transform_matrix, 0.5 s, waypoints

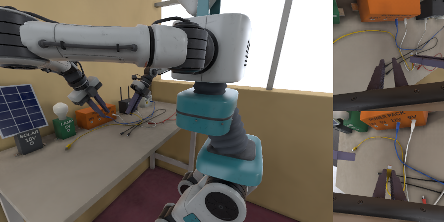R 463 -12 89, 17 56 -81, 0 -82 -57, 11. L 495 122 118, 0 -55 -84, -1 -84 55, 21. Base. Camera -94 585 352, 46 -84 -30, -87 -48 2
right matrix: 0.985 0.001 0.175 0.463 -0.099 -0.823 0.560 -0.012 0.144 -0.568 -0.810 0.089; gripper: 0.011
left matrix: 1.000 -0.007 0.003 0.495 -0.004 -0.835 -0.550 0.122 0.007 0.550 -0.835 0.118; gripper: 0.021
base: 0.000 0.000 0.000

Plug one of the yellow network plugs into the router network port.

right matrix: 0.984 -0.007 0.176 0.513 -0.030 -0.991 0.127 -0.179 0.173 -0.131 -0.976 0.067; gripper: 0.000
left matrix: 1.000 -0.004 0.003 0.496 -0.004 -1.000 -0.027 0.204 0.003 0.027 -1.000 0.120
